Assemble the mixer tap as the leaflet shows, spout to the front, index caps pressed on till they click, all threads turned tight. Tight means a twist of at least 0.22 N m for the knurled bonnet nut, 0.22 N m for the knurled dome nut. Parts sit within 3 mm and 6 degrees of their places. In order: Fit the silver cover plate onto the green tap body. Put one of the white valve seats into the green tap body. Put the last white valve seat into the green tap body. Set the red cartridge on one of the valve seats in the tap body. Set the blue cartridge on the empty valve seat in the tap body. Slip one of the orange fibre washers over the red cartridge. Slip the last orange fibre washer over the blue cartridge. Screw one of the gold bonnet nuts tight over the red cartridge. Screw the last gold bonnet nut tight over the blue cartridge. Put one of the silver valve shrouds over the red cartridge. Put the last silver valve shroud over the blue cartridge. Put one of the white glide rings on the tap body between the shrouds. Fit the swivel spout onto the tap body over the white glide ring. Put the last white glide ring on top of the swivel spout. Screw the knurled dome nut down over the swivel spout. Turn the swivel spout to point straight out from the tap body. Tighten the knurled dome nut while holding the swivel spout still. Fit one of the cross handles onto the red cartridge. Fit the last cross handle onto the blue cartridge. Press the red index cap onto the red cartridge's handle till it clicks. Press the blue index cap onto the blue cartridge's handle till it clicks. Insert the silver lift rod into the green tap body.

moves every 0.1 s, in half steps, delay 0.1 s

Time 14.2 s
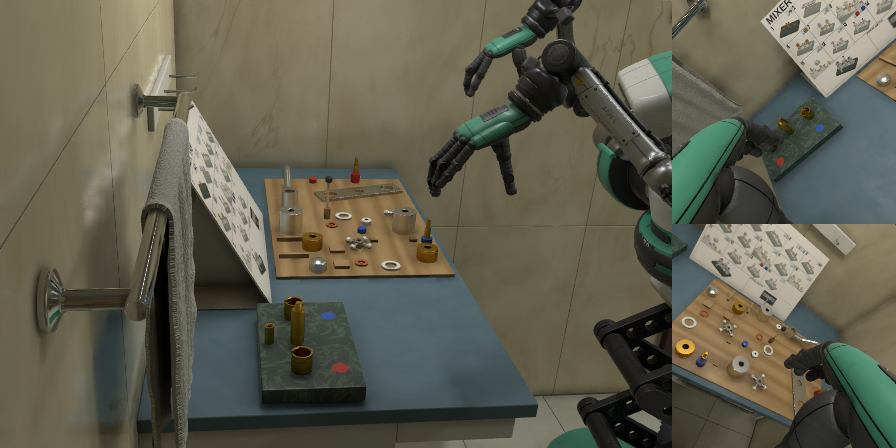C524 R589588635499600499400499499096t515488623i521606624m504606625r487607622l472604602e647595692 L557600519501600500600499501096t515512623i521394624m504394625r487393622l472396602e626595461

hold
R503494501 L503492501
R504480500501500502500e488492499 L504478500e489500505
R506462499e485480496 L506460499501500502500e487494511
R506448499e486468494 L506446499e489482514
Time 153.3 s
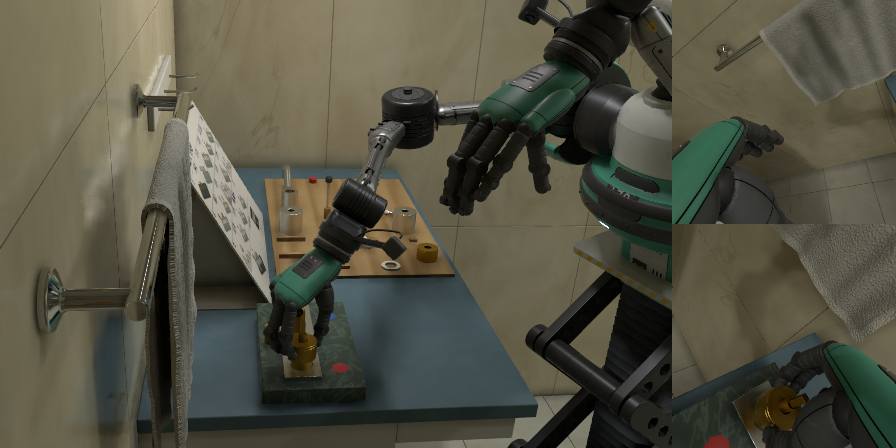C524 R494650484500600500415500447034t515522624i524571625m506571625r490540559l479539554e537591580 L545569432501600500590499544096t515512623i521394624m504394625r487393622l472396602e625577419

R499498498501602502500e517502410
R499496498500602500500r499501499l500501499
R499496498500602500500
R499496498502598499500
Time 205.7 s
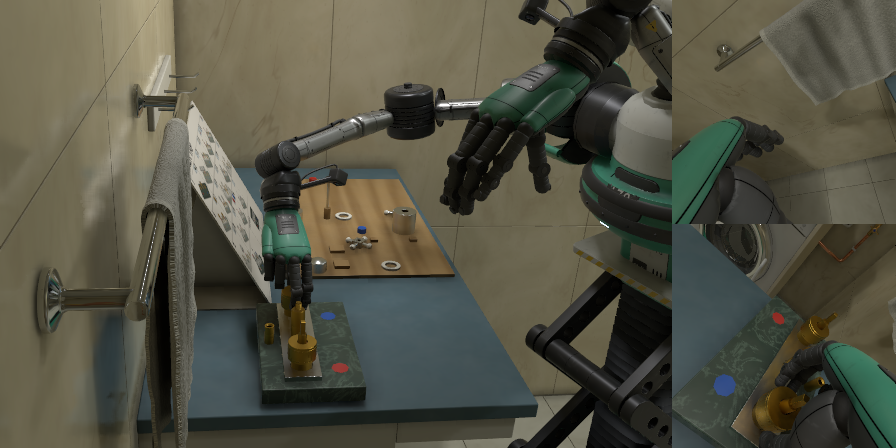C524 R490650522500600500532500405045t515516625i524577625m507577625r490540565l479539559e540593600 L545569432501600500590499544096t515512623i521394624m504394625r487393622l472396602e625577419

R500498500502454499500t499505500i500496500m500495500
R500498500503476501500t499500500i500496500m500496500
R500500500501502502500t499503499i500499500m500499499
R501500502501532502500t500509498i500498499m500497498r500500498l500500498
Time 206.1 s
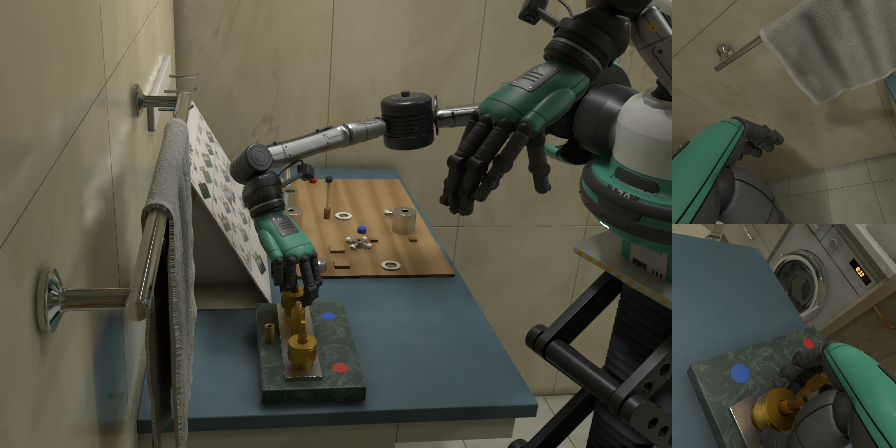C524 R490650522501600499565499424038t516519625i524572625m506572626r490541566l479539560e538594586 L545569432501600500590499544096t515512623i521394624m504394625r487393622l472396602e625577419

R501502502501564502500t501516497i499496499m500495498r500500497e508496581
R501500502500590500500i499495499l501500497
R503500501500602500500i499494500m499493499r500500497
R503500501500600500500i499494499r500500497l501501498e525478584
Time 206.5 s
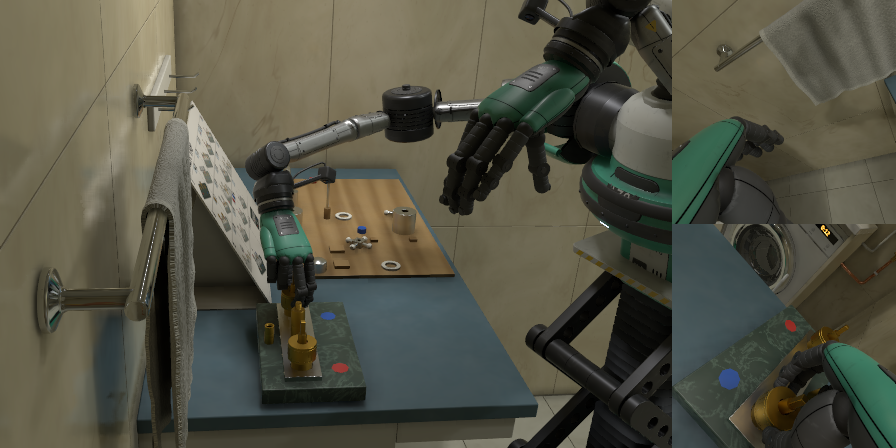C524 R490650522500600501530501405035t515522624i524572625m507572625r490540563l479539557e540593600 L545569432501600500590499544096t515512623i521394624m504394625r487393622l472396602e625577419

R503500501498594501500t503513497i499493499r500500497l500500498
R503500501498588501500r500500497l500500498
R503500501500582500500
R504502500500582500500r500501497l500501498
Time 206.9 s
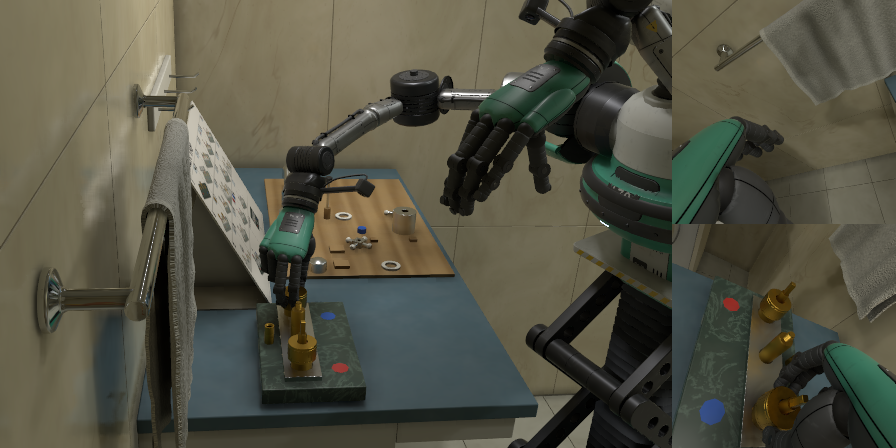C524 R490650522500600500463500407035t515522624i523572625m506572625r490540560l479540555e544588614 L545569432501600500590499544096t515512623i521394624m504394625r487393622l472396602e625577419

R504502500503586501500
R503500501503590501500
R503500501501598502500t503512498m500492498r499501499l500501498
R501500502501606502500
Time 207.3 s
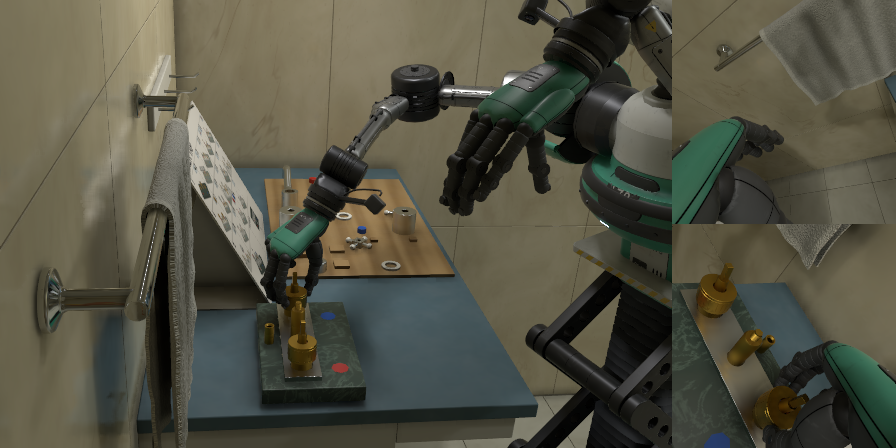C524 R490650522501600500417501444035t515523624i523573625m506572625r491541557l479541553e544587613 L544569432501600500590499544096t515512623i521394624m504394625r487393622l472396602e625577419

R500500500503612501500e473506422
R500500500503614501500r500501499
R500498500503614501500
R500498500503612501500e487512395
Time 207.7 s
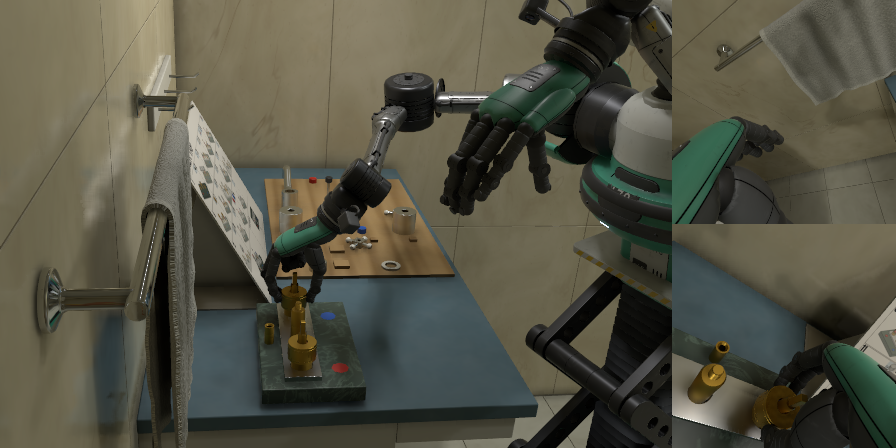C524 R490650522500600499402501519035t517522624i523573625m506572625r490542556l478541551e539589600 L545569432501600500590499544096t515512623i521394624m504394625r487393622l472396602e625577419

R501498502504582500500
R501498502503540501500
R501498502t500513497
hold
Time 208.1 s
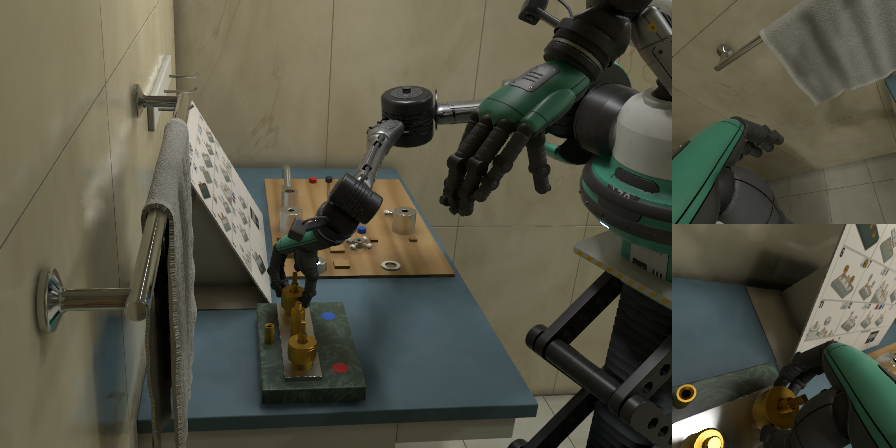C524 R490650522500600500427500569035t517522624i523572625m506571625r490543556l478541551e537591585 L544569432501600500590499544096t515512623i521394624m504394625r487393622l472396602e625577419

Rt499512497m500494498
R501498502502498499500t500506499i500497499m500498499
Rt501500500i500501500m500501500
R503498501500490500500t500499500
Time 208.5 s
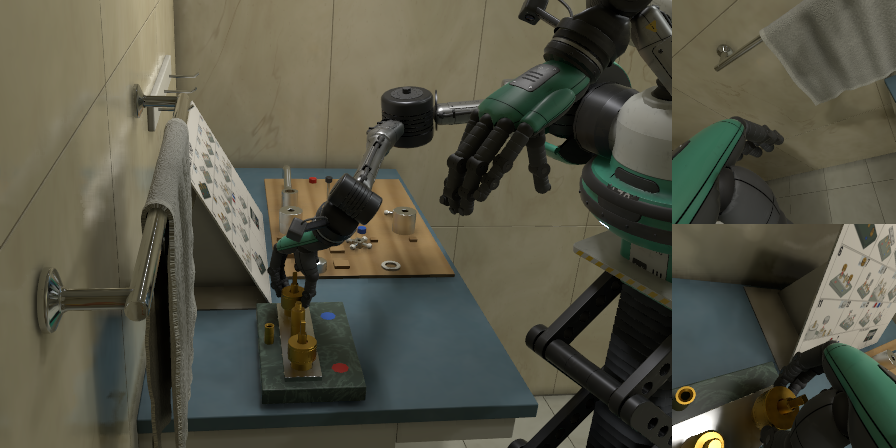C524 R490650522500600500427500569035t517521624i523572625m506571625r490543556l478541551e537591584 L545569432501600500590499544096t515512623i521394624m504394625r487393622l472396602e625577419

R501500502500480500500t500499500i500502500m500502500
R500500500500452500500t499498500i500502500m500502500
R500500500500418500500t500496500i500504500m500504500
R503500501499398498500t500497500i500502500r500500501e514484593
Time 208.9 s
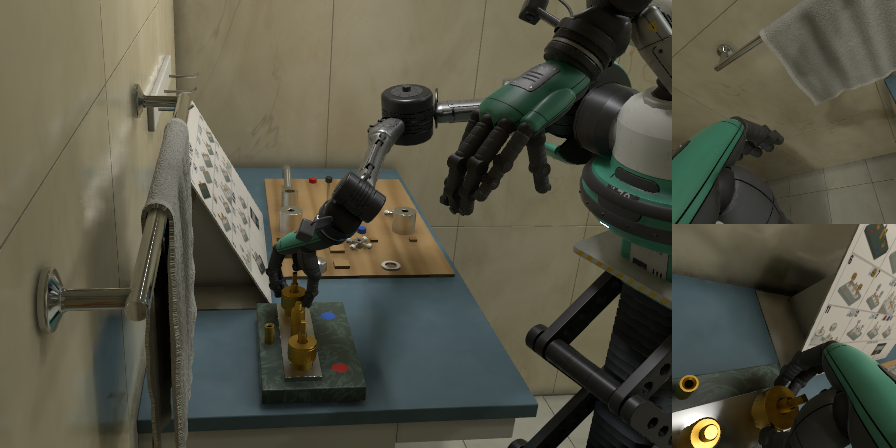C524 R490650522500600501417500555040t517519624i524575625m506573625r490543556l478541551e538591589 L545569432501600500590499544096t515512623i521394624m504394625r487393622l472396602e625577419

R503500501497392499500t499498500r500497503l501498503
R503498501497390499500m500501500r500498506l500498505
R503500501497390499500t498500500r500499504l500499503e525492575
R500498500497398499500r500500503l500500505
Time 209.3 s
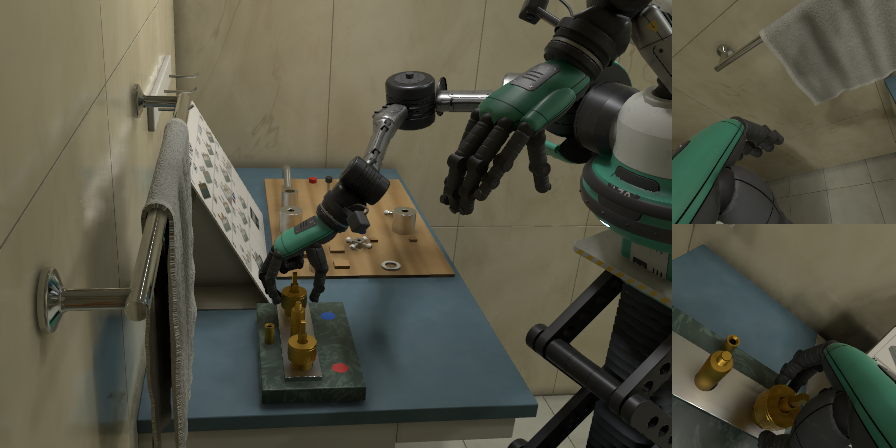C524 R490651522501600501401501483045t516516624i523577625m506577625r490540559l479540554e541588607 L545569432501600500590499544096t515512623i521394624m504394625r487393622l472396602e625577419

R500498500497408499500r500500502e512484534
R500498500497414499500r500500502
R498498501497418499500r500500502
R497496499497418499500r500500502l501500501
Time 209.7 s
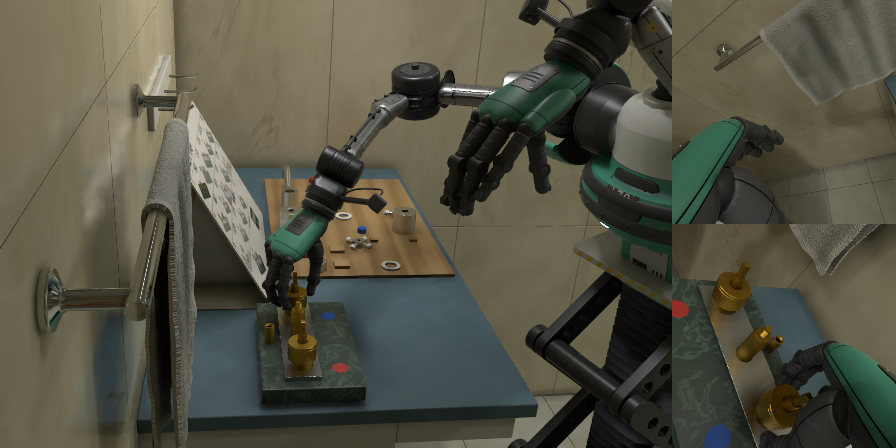C524 R490651522500600502435501424045t515516624i524577625m506577625r490540563l478539558e544586614 L545569432501600500590499544096t515512623i521394624m504394625r487393622l472396602e625577419

R497496499497416499500r500500502
R497498499497412499500
R500500500497406499500r500500501
R499500498499398498500r500500501
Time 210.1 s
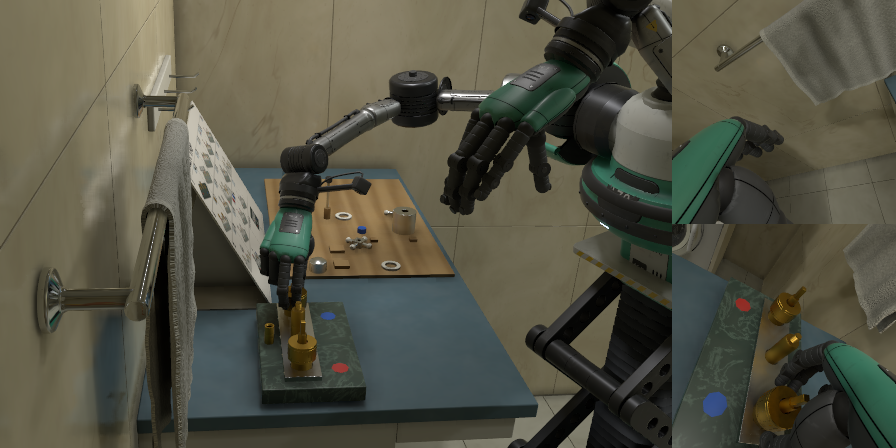C524 R490650522500600501489501401045t515516624i523577625m506577625r490540565l479539559e542590610 L545569432501600500590499544096t515512623i521394624m504394625r487393622l472396602e625577419

R499498498500398500500t500504500i500497500m500497500
R499498498500418500500t500505500i500495500m500495500
R500498500500442500500t500505500i500495500m500495500
R501498502502468499500t500499500i500495500m500495500
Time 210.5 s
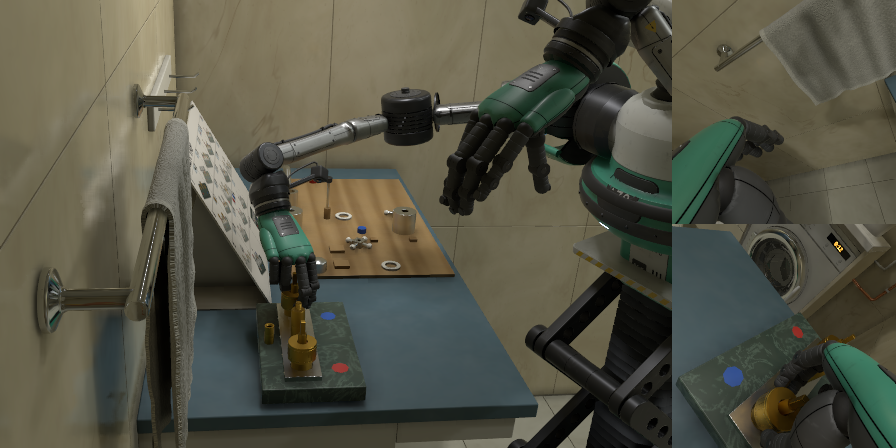C524 R490650522500600499553499416040t515519625i524574625m506574625r490540566l479539559e538594592 L544569432501600500590499544096t515512623i521394624m504394625r487393622l472396602e624577419

Rt499499500i500495500m500495500
R498498501503496501500t499501500i500499500m500499500
R498500501501504502500t500516497i499494499m500494498r500500499l500500499
R499500503501524502500t502530492i499488497m500488495r500500497l500500497e503494534
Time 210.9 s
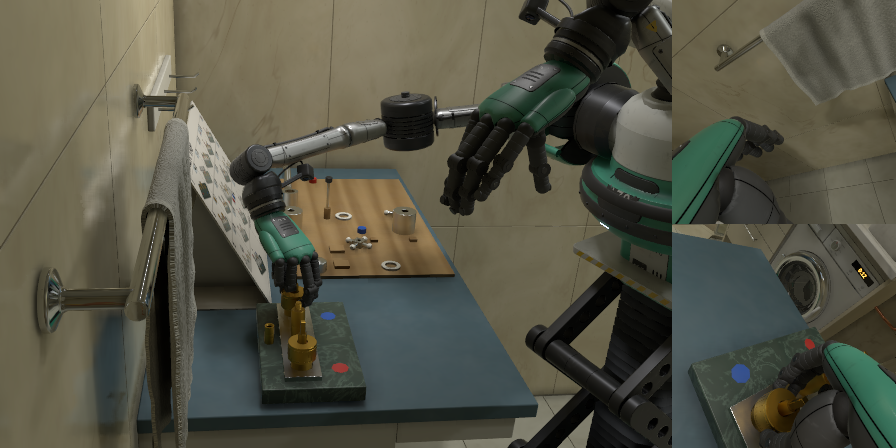C524 R490650522500600500565499424038t516518625i524571626m506571626r490540566l479539559e538594586 L545569432501600500590499544096t515512623i521394624m504394625r487393622l472396602e625577419

R501500502500550500500t503537487i498483495m500483493
R501500502500576500500t504535488i498483495r500500497l501500497
R501500502500596500500t504535487i497481494m499481493r500500497e521488603
R503500501501602502500l501501498
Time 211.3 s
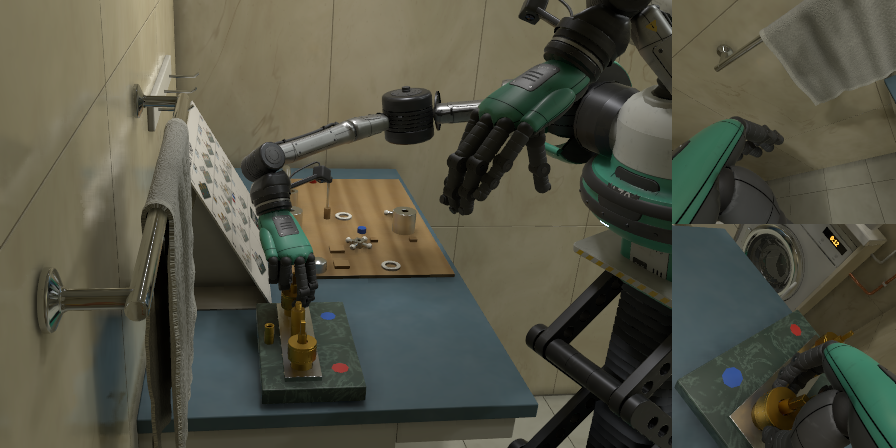C524 R490650522500600500538500407033t515522624i524570625m506571625r490540563l479540556e539593598 L545569432501600500590499544096t515512623i521394624m504394625r487393622l472396602e625577419

R503500501499598503500r500500497l500500498
R501500502498590501500
R501500502498586501500r500501497l500500498
R503500501500584500500
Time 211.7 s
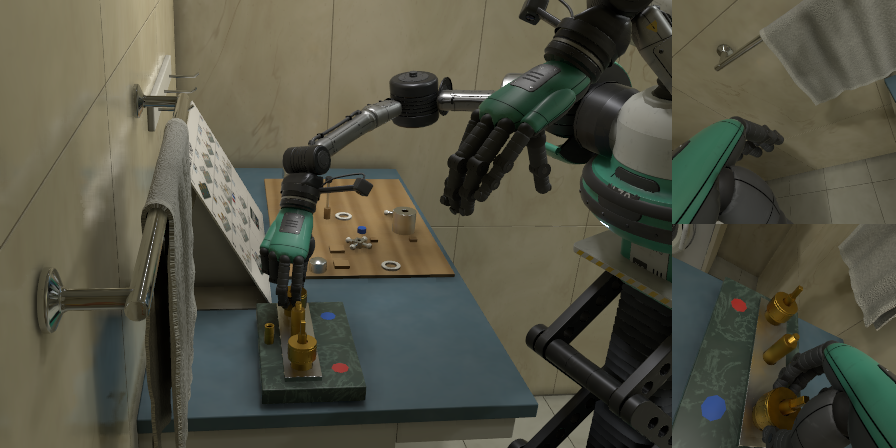C524 R490650522500600500470500405033t515522624i523570625m505571625r490540559l479540554e543589613 L545569432501600500590499544096t515512623i521394624m504394625r487393622l472396602e625577419

R503500501500586500500e503506505
R501500502503588501500t507534487r499501499l500501499
R499500503503596501500
R500500504503604501500
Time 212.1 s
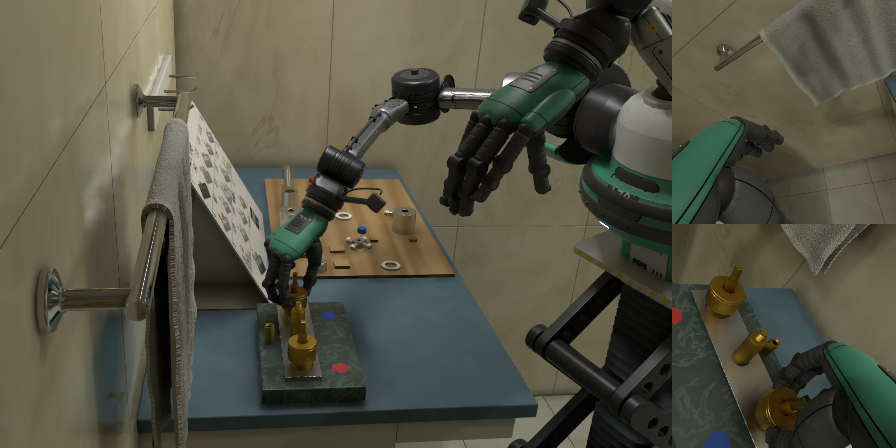C524 R490650521501600500421500438033t512523624i524570625m506572626r490541557l479540552e544589614 L545569432501600500590499544096t515512623i521394624m504394625r487393622l472396602e625577419

R500500504503608501500t510534488m499479492r500501499l500501499
R500498504503604501500
R500498509503572501500t515533488m499477491r500501499
R501498511503534501500t518534488
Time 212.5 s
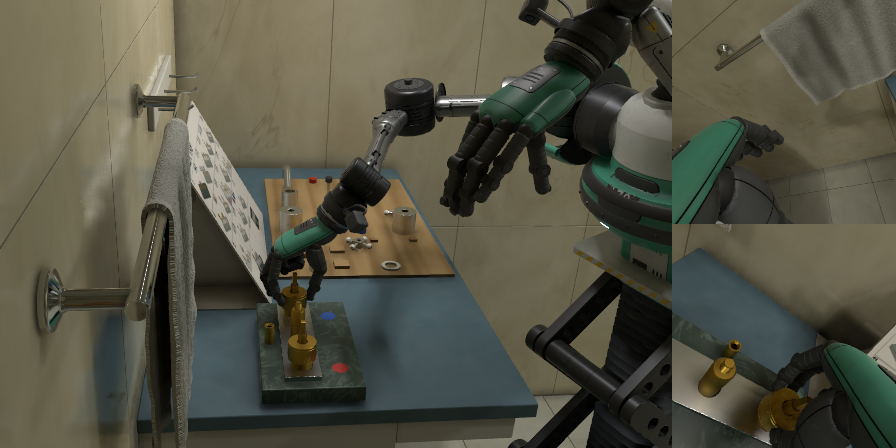C524 R490650520500600499400500505032t507524623i524568625m507574626r490542556l478542551e540592602 L545569432501600500590499544096t515512623i521394624m504394625r487393622l472396602e625577419

hold
Rt521534488
Rt515528492i497487496m498480493
R503498510t507511498i498495499m499492498
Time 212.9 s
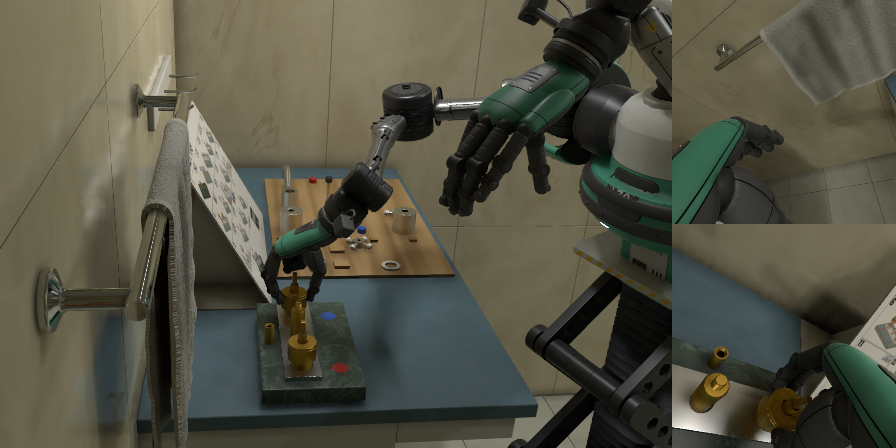C524 R490650521500600499401500517031t507524623i526568625m508573626r490543556l478542551e539593600 L544569432501600500590499544096t515512623i521394624m504394625r487393622l472396602e625577419

Rt499500500i499500500m500501500
Rt500499500i499501500m500501500
Rt500498500i499501500m500502500
Rt500498500i499501500m500502500
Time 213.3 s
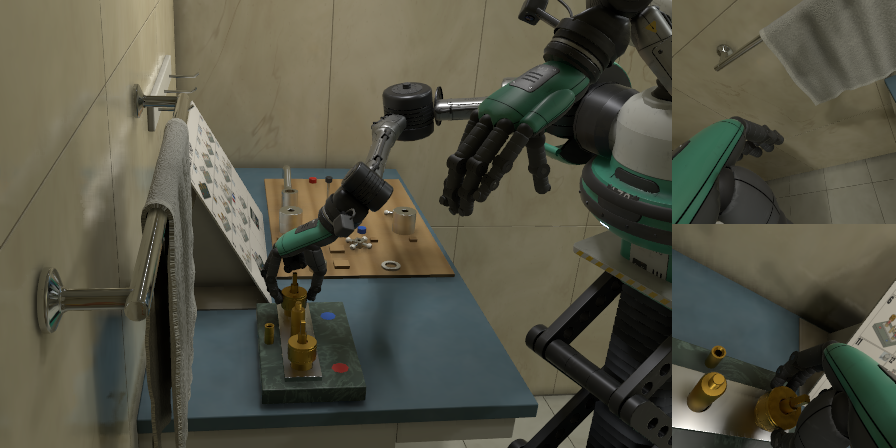C524 R490650521500600499402500519036t506523623i527571626m508575626r490543556l478542551e539592600 L544569432501600500590499544096t515512623i521394624m504394625r487393622l472396602e625577419

Rt501494500i499503500m500504500r500500501l500500501
Rt505492500i499507499m499506499r500500503l500498504
Rt506494501i498507499m499503499r500499503l500499503
Rt506497501i498504500m499500500r500498507l501498505
